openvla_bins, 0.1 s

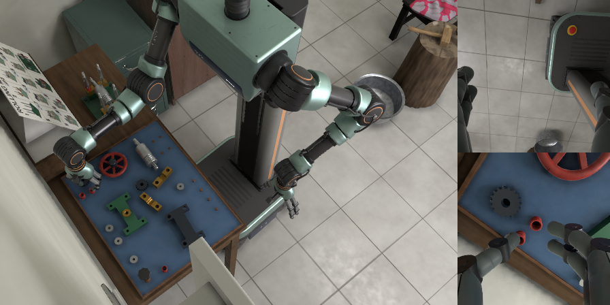R -480 105 1704, -2 46 89, 99 12 -4, 30, tips 0 -24 145, 12 23 147, -12 23 147. L 185 170 1823, -2 46 89, -67 -66 33, 126, tips 0 75 145, 12 -74 147, -12 -74 147. Base. Camera 2446, 2 -46 -89

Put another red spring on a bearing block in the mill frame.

129 132 133 128 128 128 61 128 128 128 128 128 128 128 128 128 128 128 128 128 128 128 255 128 128 128 128 128 128 128 128 128 128 128 128
